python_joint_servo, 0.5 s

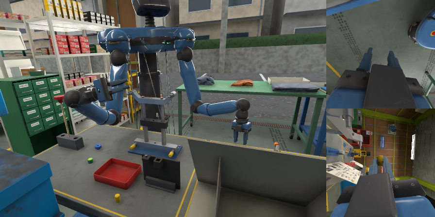R joints 31 22 110 113 -97 -153, 488 -227 1106, 18 96 21, -35 -14 93, 16. L joints 25 12 98 0 -108 -88, 471 397 701, 3 2 -100, -89 -46 -3, 44. Torso joints 533. Base. Camera 1229 -287 1231, -91 26 -31, 29 96 -4
right.servo_j([0.549, 0.386, 1.912, 1.977, -1.691, -2.677])
right.gripper.move(0.016)
left.servo_j([0.435, 0.212, 1.707, -0.001, -1.887, -1.529])
left.gripper.move(0.044)
torso.move(0.533)
base.move(0.000, 0.000, 0.000)

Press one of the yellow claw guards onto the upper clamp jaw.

right.servo_j([0.588, 0.222, 1.788, 2.215, -1.843, -2.803])
right.gripper.move(0.000)
